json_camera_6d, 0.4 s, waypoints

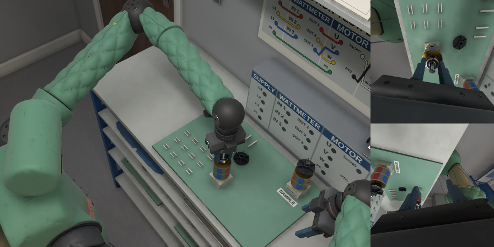R 314 258 1116, -42 42 80, -38 72 -58, 68. L 118 103 1315, 0 62 79, 93 -29 23, 31. Camera 1246, 0 -62 -78
{"right": {"position": [0.314, 0.258, 1.116], "rotation": [0.827, 0.544, 0.144, -0.376, 0.725, -0.578], "gripper": 0.068}, "left": {"position": [0.118, 0.103, 1.315], "rotation": [-0.375, -0.728, 0.574, 0.927, -0.295, 0.232], "gripper": 0.031}}

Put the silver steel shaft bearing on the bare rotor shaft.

{"right": {"position": [0.315, 0.258, 1.116], "rotation": [0.827, 0.544, 0.143, -0.376, 0.724, -0.579], "gripper": 0.068}, "left": {"position": [0.118, 0.103, 1.315], "rotation": [-0.369, -0.726, 0.580, 0.929, -0.290, 0.229], "gripper": 0.068}}
